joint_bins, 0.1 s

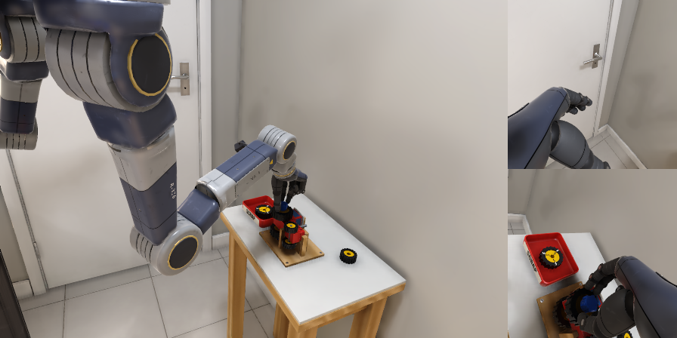R joints -21 17 15 89 5 -70 -15, 529 -101 127, 0 0 -100, 94 35 0, 35, tips 15 22 124, 24 72 125, 6 72 125, -10 40 66, -21 40 59. L joints 99 40 -21 132 67 -109 49, 307 421 435, 55 -35 -76, -58 -81 -5, 96, tips 15 12 123, 21 -106 124, 4 -106 125, -13 -107 122, -28 -104 102. Torso joints 607. Base. Camera -68 -589 579, 64 64 -42, 73 -69 5

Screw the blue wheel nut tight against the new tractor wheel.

140 138 126 114 151 110 78 94 128 128 128 128 128 128 128 128 128 128 128 128 128 128 128 128 128 128 128 128 128 128 255 128 128 128 128 128 128 128 128 128 128 128 128 128 128 128 128 128 128 128
